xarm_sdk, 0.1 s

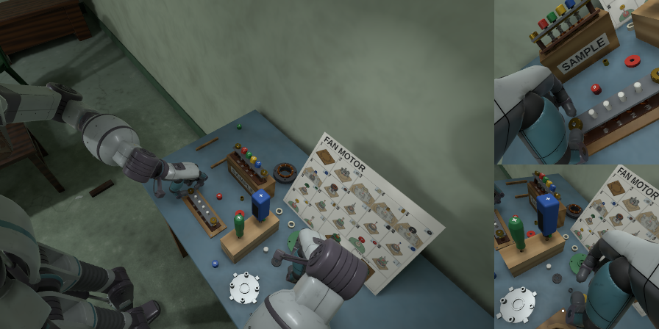R 534 -360 201, -30 7 -95, 77 61 -20, 8, tips 24 38 133, 26 78 136, 9 54 92. L 447 92 48, 1 1 -100, -100 -6 -1, 12, tips 24 -36 133, 26 -81 135, 9 -54 93. Base. Camera 286 -554 999, 32 53 -79, 84 -55 -2
right.set_servo_cartesian([534.2, -359.7, 200.7, -168.3, -13.8, 125.6])
right.set_gripper_position(54)
right.move_thumb(24.0, 38.2, 133.0)
right.move_index(26.2, 78.5, 135.6)
right.move_middle(8.9, 54.0, 92.2)
left.set_servo_cartesian([447.0, 91.9, 48.1, -179.6, 0.4, -86.5])
left.set_gripper_position(83)
left.move_thumb(23.8, -35.5, 133.5)
left.move_index(25.8, -80.9, 135.3)
left.move_middle(8.9, -54.1, 92.7)
base.move(0.0, 0.0, 0.0)

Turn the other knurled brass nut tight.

right.set_servo_cartesian([534.0, -359.6, 200.7, -168.3, -13.8, 125.6])
right.move_thumb(24.0, 37.6, 133.0)
right.move_index(26.6, 78.4, 135.6)
right.move_middle(8.9, 54.2, 91.7)
left.set_servo_cartesian([447.0, 91.8, 48.3, -179.6, 0.4, -79.5])
left.set_gripper_position(78)
left.move_thumb(23.9, -35.6, 133.5)
left.move_index(25.5, -80.5, 135.3)
left.move_middle(8.9, -54.0, 93.0)
base.move(0.0, -0.1, 0.0)
